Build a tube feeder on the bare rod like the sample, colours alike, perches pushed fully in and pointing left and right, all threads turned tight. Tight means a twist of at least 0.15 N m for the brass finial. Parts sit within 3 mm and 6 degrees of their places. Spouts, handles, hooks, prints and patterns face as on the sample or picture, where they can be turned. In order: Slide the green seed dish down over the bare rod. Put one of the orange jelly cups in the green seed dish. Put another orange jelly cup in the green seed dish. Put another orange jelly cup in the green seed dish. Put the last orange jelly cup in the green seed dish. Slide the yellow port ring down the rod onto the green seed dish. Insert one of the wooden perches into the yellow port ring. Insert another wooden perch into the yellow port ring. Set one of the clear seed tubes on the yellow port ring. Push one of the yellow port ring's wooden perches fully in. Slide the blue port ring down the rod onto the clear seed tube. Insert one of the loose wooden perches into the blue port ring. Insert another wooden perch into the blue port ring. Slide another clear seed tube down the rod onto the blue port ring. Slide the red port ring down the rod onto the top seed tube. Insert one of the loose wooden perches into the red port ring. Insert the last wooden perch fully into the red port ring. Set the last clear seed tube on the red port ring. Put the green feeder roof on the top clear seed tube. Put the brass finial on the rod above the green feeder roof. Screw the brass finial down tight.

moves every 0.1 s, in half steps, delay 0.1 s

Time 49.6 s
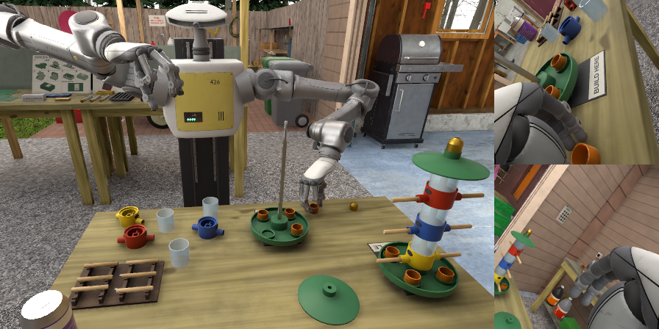C524 R455534408543586473573450454060t512513634i526589636m507589635r489543572e333499467 L552623449513598484579500562028t515471634i526428635m507428636r489457572e609557545

Lt501496500i500505500m500505500
Lt500499500i500505500m500506500
Lt500498499i500501499m500501499
L497496502502498499500t501492498i499502499m500502498r500499498
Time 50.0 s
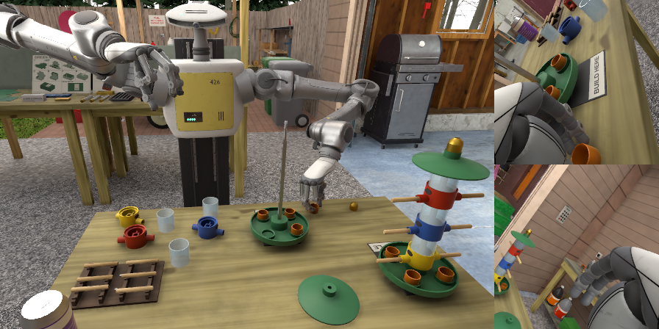C524 R455534408543586473573450454060t512513634i526589636m507589635r489543572e333499467 L552623449513598484579500562023t515471634i526432635m507432636r489457572e609556545

L491480501503496498500t501486497i499503499m500504498r500500497
L480462499505492494500t501487497i499505499m500506498r500500497
L464456498512484489500t501488497i499507498m500507498r500500497
L450458499517476486500t501489497i499508498r500500497
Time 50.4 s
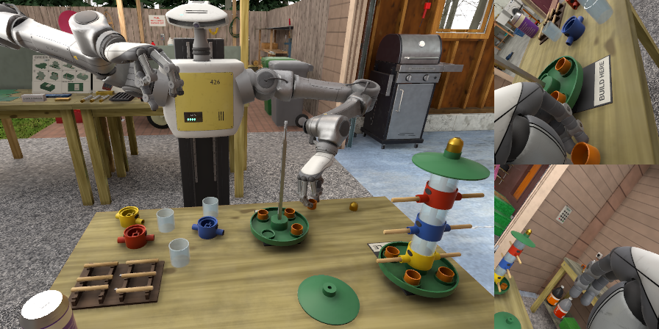C524 R455534408543586473573450454060t512513634i526589636m507589635r489543572e333499467 L548617449518598490574493567021t515468634i526430635m507431635r489457568e609557540

L444458498517474483500t501488497r500500497
L443458496517474483500t501488497i499507498r500500497
L443458496517474483500t501488497r500499497
L442462497517474483500t501488497r500499497
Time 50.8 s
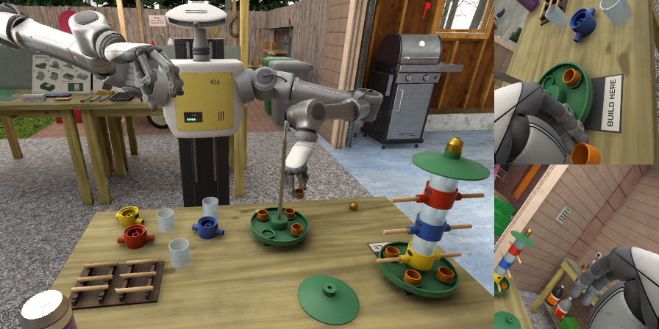C524 R455534408542586473573450454060t512513634i526589636m507589635r489543572e333499467 L536608449531595507558475578021t515469634i526431635m507431635r489456564e604562519

L433468496515472487500t501488497
L425474491513470491500t501488497r500499498
L416484488508470494500t501488497
L411492485503470498500t501488497r500499499e432492396
